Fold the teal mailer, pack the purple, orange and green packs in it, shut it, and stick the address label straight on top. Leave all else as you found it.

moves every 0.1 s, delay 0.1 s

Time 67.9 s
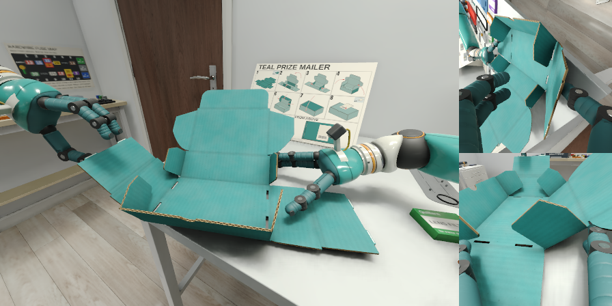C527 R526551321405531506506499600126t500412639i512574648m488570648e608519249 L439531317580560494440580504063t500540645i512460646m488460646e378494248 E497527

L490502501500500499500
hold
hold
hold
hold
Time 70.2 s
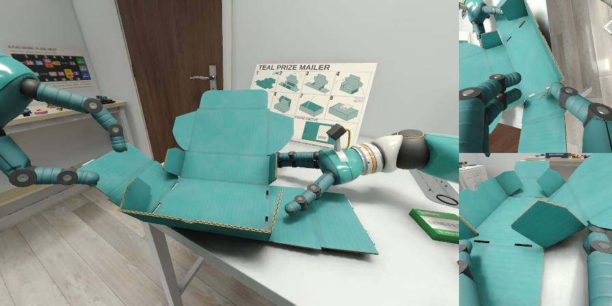C527 R526551321405531506506499600126t500412639i512574648m488570648e608520249 L458526295562575522449560438036t500527646i512474647m488474647e365475233 E497527

L528520484488475505500e515521526
L528527487487473506500e521533531
L523526492490477505500e524533529
L516521497493484504500e520525522
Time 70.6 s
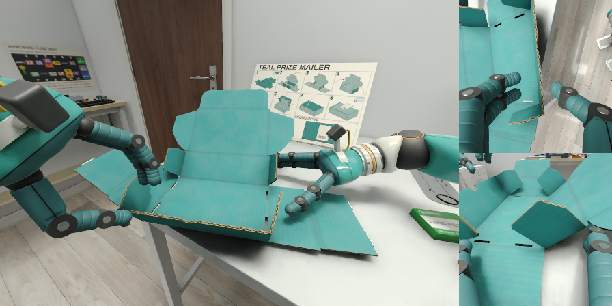C527 R526551321405531506506499600126t500412639i512574648m488570648e608520249 L470536289546584527472543414036t500527646i512474647m488474647e372482243 E497527

L509521502496491502500e514519513
L505520507
L502517509500499500500
L501516508
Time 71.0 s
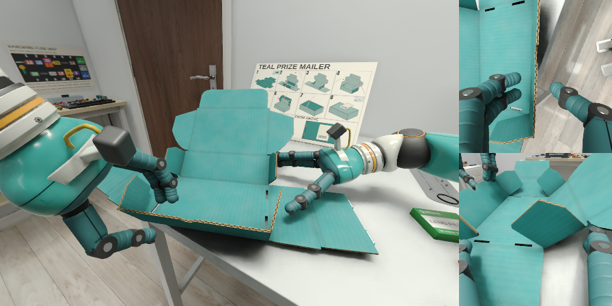C527 R526551321405531506506498600126t500412639i512574648m488570648e608519249 L473545291541587528481539410036t500527646i512474647m488474647e379492250 E497527

L501510505
hold
hold
hold
hold
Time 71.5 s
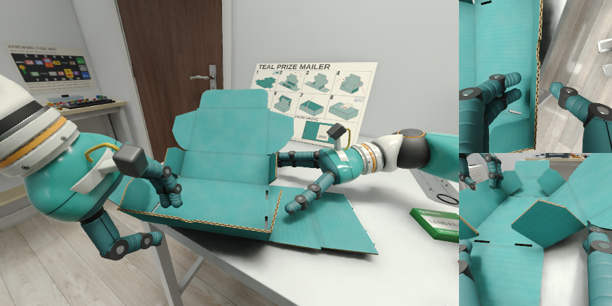C527 R526551321405531506506499600126t500412639i512574648m488570648e608519249 L473548292541587529481539410036t500527646i512474647m488474647e379494250 E497527

Lt500494500i500505500m500505500
hold
R500499500499500500500 Lt500494500i500505500m500505500
Lt500494500i500505500m500505500
R499498500497501500500 Lt500494500i500505500m500505500
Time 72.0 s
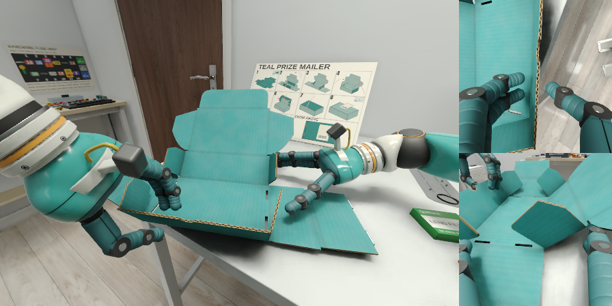C527 R526551321405531506506499600126t500412639i512574648m488570648e608519249 L473548292541587529481539410025t500521646i512479647m488479647e379494250 E497527

R498497499494502500500 Lt500494500i500505500m500505500
R497495498490504501500 Lt500494500i500505500m500505500
R497493498486505501500 Lt500494500i500505500m500505500
R498493501484504501500e504490506 L502500501500499500500t500494500i500505500m500505500
